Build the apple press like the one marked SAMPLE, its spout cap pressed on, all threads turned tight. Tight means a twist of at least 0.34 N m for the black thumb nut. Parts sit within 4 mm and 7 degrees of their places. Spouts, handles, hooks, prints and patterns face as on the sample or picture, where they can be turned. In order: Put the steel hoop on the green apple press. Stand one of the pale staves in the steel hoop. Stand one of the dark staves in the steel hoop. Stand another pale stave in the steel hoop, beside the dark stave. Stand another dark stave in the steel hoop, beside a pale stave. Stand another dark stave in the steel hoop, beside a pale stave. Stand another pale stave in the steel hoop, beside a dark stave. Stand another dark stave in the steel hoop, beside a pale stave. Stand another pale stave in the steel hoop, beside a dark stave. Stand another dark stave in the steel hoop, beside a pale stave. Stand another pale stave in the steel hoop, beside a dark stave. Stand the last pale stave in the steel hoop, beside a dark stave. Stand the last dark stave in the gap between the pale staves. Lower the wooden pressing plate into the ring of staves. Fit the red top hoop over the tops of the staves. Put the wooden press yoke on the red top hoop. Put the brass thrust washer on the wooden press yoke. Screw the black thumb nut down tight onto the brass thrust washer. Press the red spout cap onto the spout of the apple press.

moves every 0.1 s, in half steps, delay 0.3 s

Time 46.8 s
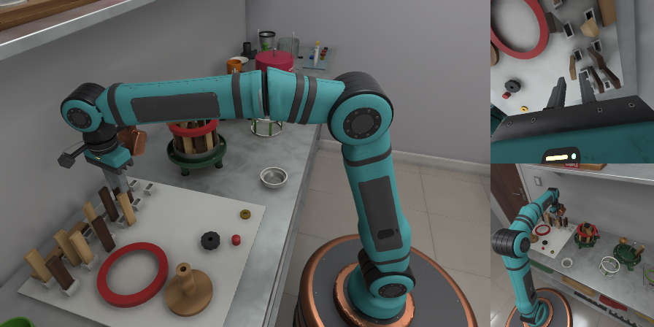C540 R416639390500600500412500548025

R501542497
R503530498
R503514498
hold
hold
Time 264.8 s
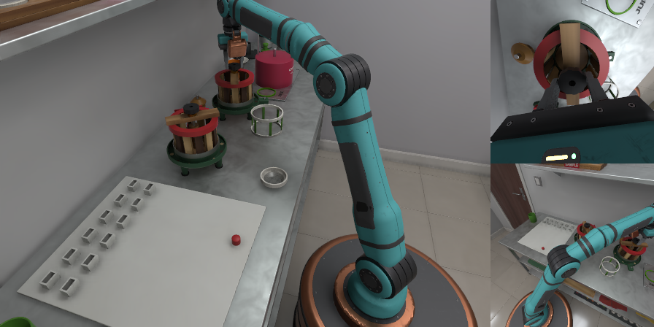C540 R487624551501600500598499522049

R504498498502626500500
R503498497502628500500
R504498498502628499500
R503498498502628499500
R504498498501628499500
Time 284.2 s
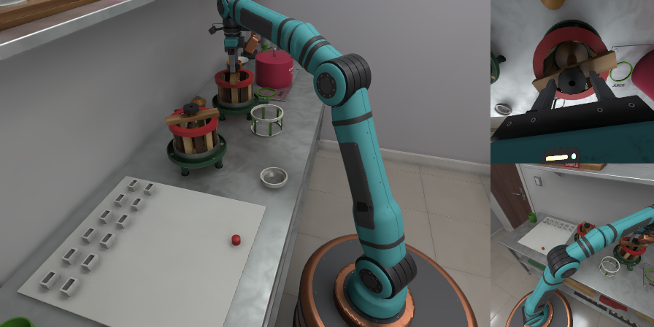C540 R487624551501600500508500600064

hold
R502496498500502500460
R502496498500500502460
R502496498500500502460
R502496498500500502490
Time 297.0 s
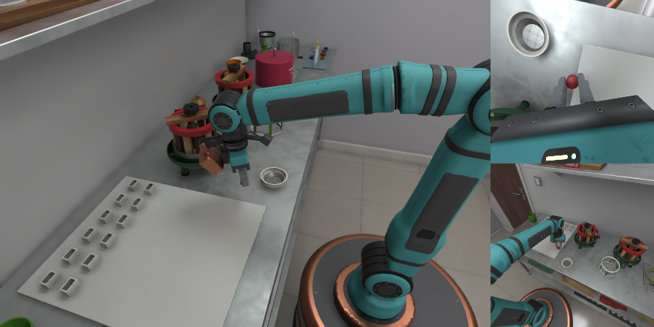C540 R497655415515599500512498401022

R520482624501456503500
R520482624501456503500
R519482624502456501500
R520484624503454499500
R520484623503454499500
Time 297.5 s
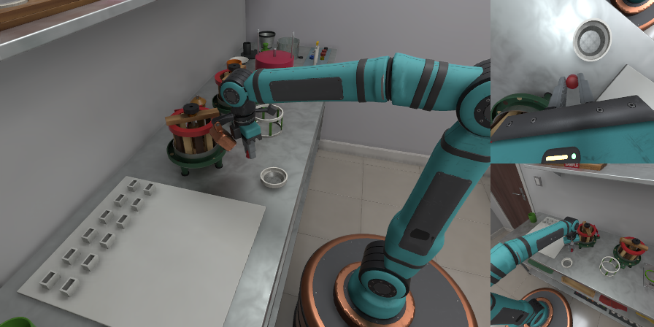C540 R502651443512599505546499411022

R521484621503454500500
R520484622503456500500
R520484623503456500500
R521484624504456499500
R521486623504456499500
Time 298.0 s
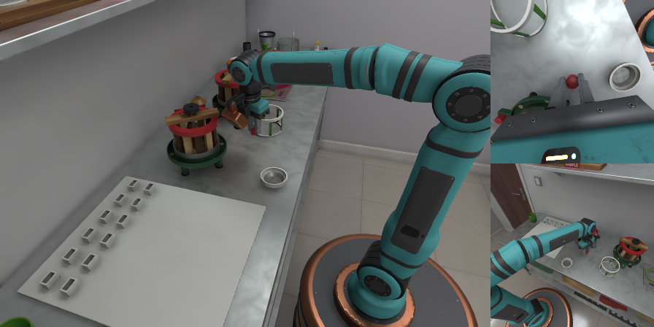C540 R506648471509599509574499433022

R521486622505456497500
R519486624505456497500
R519488623505456498500
R519490621506456498500
R519492620508456498500
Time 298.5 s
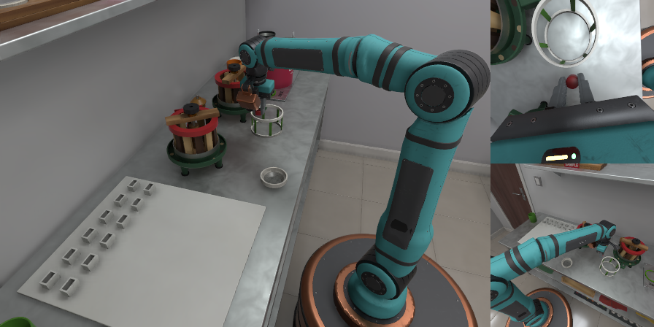C540 R510645499506599514592500462022

R518494619510456500500
R517500613512460500500
R514516595512466501500
R509530572512474502500
R506536542
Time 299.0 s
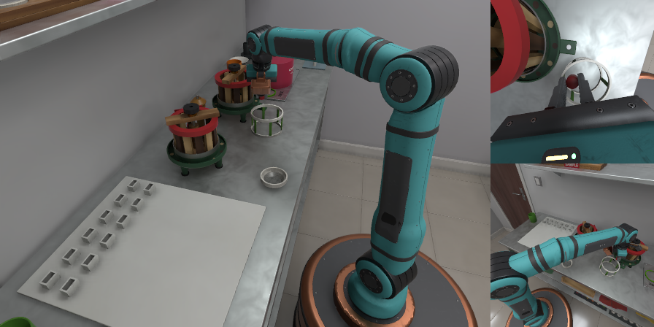C540 R514643526501598520600500495022

R505532518504492500500
R504520504
R502510500
hold
hold
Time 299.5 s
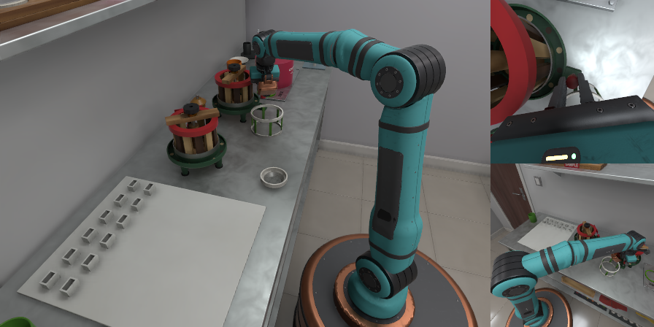C540 R516650539497597525599500511022

hold
hold
hold
hold
R502496498
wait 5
R502508498
R502518498
R502526500
R502526500
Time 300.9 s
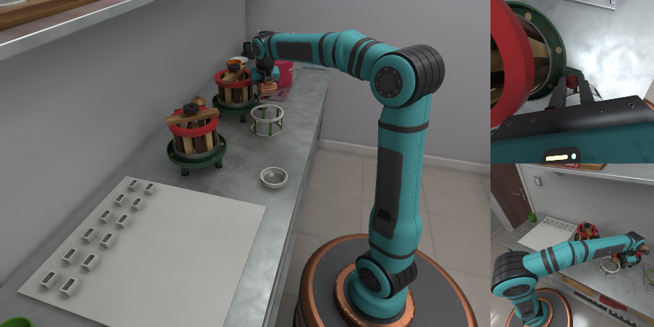C540 R516651539497597525599500511022

R502524500
R504524498
R502522500
R500518498
R502514498
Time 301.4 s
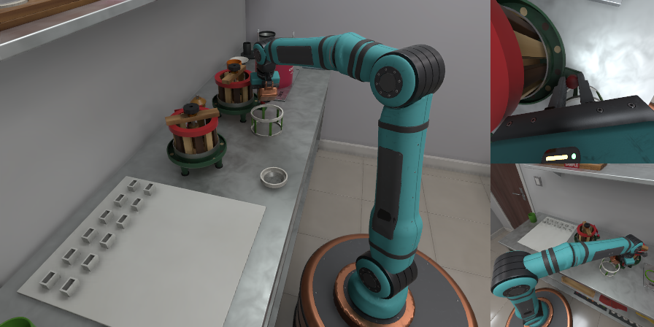C540 R516656539496597526599501511022

R502506498498502498500
hold
hold
R502508498
R502514498
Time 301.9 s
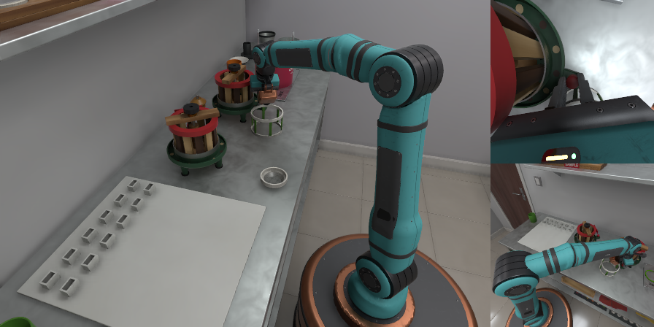C540 R516658539497597526599500511022

R502518498
R502522498
hold
hold
R502514498
R502508498
R502502498
R502496498
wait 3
R502494498498500500520
hold
hold
R502496498500502500500
hold
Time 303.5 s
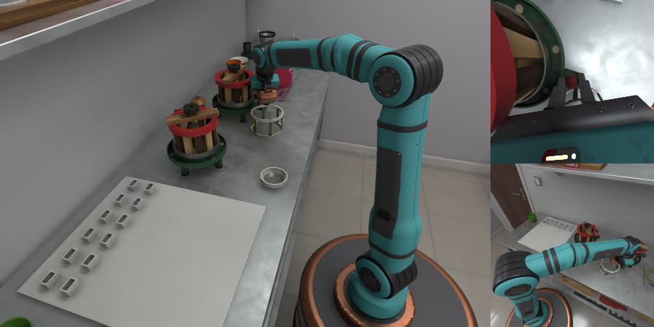C540 R516658539497597526599500511035

hold
hold
R500478500
R502458498
R513426489
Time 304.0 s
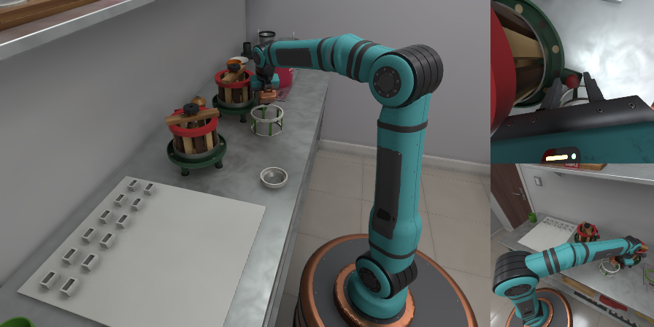C540 R516658539497597526599500511042

R529408475
R551402459
R562406448
R564418447
R557428452
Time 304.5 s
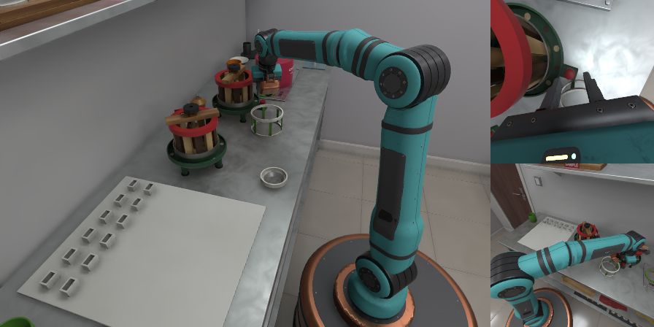C540 R519645536497597525599500511042

R544446465
R531464475
R515482488
hold
R504496496
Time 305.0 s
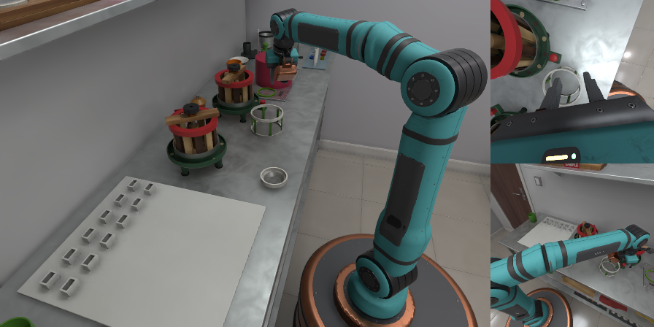C540 R531629526497597526599500511042

hold
hold
hold
hold
hold
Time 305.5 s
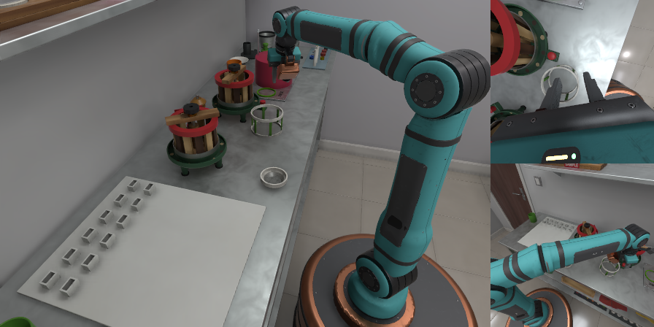C540 R532628525497597525599500511042

hold
hold
hold
hold
hold
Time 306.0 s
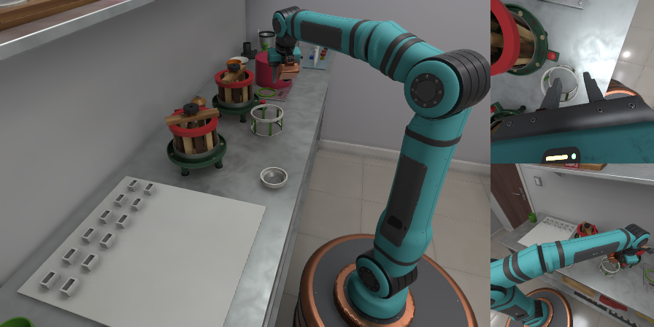C540 R532628525497597525599500511042

hold
hold
hold
hold
hold
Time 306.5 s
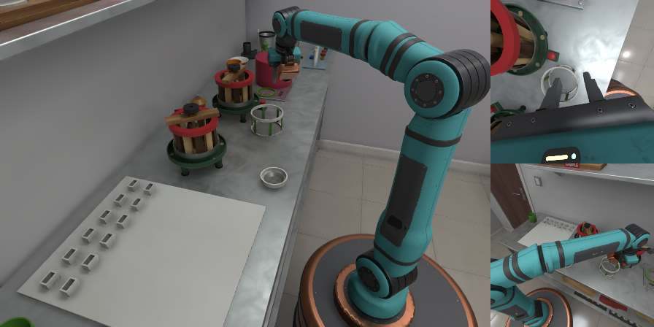C540 R532628525497597525599500511042

done
